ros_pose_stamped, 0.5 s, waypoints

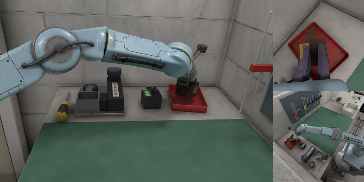R 811 387 109, 57 59 -57, 72 -69 1, 13. Base. Camera 503 -332 433, 13 88 -45, 99 -12 5
pose: {position: {x: 0.8113, y: 0.3870, z: 0.1093}, orientation: {x: -0.815, y: -0.351, z: -0.426, w: 0.179}}
gripper: {position: 0.0135}
base: {forward: 0.0000, left: 0.0000, turn_left: 0.000}

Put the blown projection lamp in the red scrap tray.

pose: {position: {x: 0.8089, y: 0.3841, z: 0.0762}, orientation: {x: -0.815, y: -0.351, z: -0.425, w: 0.179}}
gripper: {position: 0.0003}
